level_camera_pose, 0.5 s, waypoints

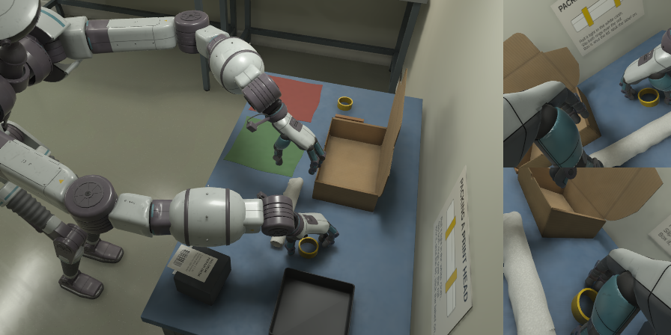R 159 1066 676, 0 100 -1, 93 0 37, 82, tips 21 7 153, 30 109 155, 6 109 154. L 128 931 871, 0 100 -1, -96 0 29, 80, tips 21 -8 153, 30 -108 155, 6 -108 155. Base. Camera 1939, 0 74 68, 100 0 0
R540767419500600499593500537082t500500500i500500500m500500500 L532733468500600499404500529080t500500500i500500500m500500500 B500500500

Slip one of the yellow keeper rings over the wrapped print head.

R540767419500600499593500537073t500506500i500495500m500495500 L532733468500600499404500529081m500501500
